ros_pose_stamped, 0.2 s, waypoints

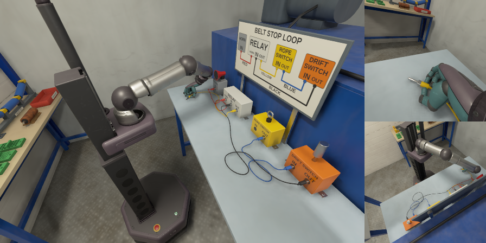R 544 213 -4, -33 -15 -93, -42 91 0, 4, tips 18 32 106, 19 59 108, 7 43 74, -10 40 66, -21 39 59. Base. Camera -45 -710 652, 37 69 -62, 83 -55 -11
pose: {position: {x: 0.5440, y: 0.2125, z: -0.0043}, orientation: {x: 0.212, y: -0.959, z: 0.040, w: 0.182}}
gripper: {position: 0.0036}
thumb: {thumb_x: 0.0177, thumb_y: 0.0325, thumb_z: 0.1058}
index: {index_x: 0.0187, index_y: 0.0589, index_z: 0.1076}
middle: {middle_x: 0.0065, middle_y: 0.0431, middle_z: 0.0737}
ring: {ring_x: -0.0098, ring_y: 0.0402, ring_z: 0.0658}
little: {little_x: -0.0209, little_y: 0.0394, little_z: 0.0595}
base: {forward: 0.0000, left: 0.0000, turn_left: 0.000}

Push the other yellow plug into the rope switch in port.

pose: {position: {x: 0.5437, y: 0.2123, z: -0.0056}, orientation: {x: 0.212, y: -0.959, z: 0.041, w: 0.183}}
gripper: {position: 0.0000}
thumb: {thumb_x: 0.0187, thumb_y: 0.0395, thumb_z: 0.1028}
index: {index_x: 0.0197, index_y: 0.0519, index_z: 0.1036}
middle: {middle_x: 0.0066, middle_y: 0.0431, middle_z: 0.0717}
ring: {ring_x: -0.0098, ring_y: 0.0402, ring_z: 0.0638}
little: {little_x: -0.0209, little_y: 0.0394, little_z: 0.0575}
